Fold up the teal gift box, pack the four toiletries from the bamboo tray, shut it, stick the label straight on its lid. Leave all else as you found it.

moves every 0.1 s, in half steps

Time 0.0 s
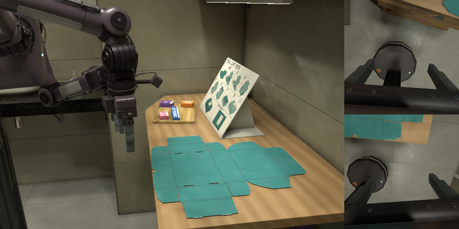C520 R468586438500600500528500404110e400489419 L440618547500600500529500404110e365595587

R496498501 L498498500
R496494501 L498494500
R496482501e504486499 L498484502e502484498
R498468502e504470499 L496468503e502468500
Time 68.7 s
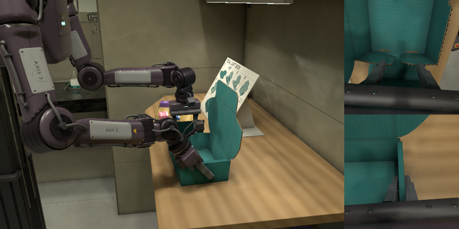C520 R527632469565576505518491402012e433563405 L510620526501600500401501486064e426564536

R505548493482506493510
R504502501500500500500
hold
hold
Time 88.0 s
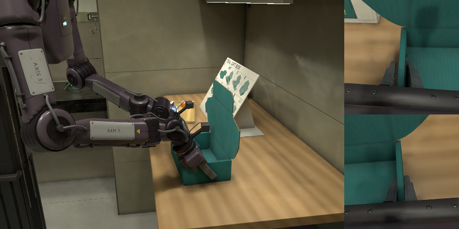C520 R529633470561578510517499401009e431564407 L520633528560577521516514402021e411566552

L499524504511500496510
L497524507511496496504
L497526507513496495500
L497526507513496495500
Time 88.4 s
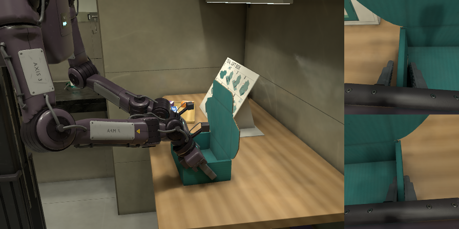C520 R529633470561578510517499401009e431564407 L520633528560576525515520403032e412565552

L498528502509498496500
L498532502509498496500
L499534504
hold
hold
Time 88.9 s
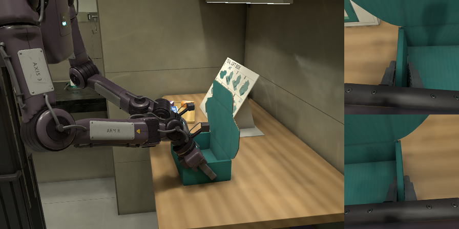C520 R529633470561578510517499401009e432564407 L521633528559576526514522404024e414565552

R502510500495500495500
R506518499488500492507
R506524499486502492500e522496508
R507528497484502491500
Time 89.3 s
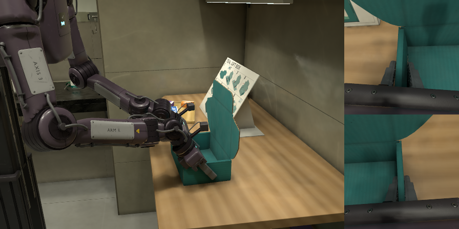C520 R529633470563577507517495402015e434563408 L521633528559576526514522404024e414565551

R507528497482504491500 L498534502
R506528497486502492507
R506530497488502492500
R506532497486502492500
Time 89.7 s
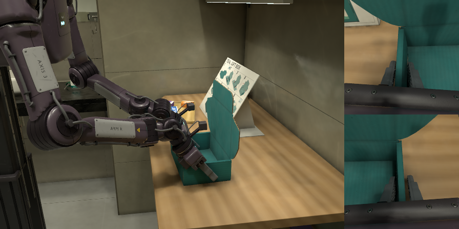C520 R530633469565576500517485403023e436562408 L521633528559576526514522404024e414565551

R506532499488502492500
R506534499488504492500
R506536499490504492500
R506538499491504494500
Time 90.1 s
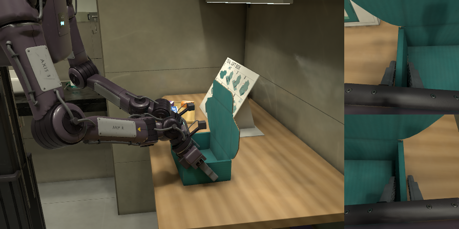C520 R530633468565576496517480404024e438562410 L521633528559576526514522404024e415565551

R506540499491504494500
R506542499492504491500
R506542497494504491500
hold
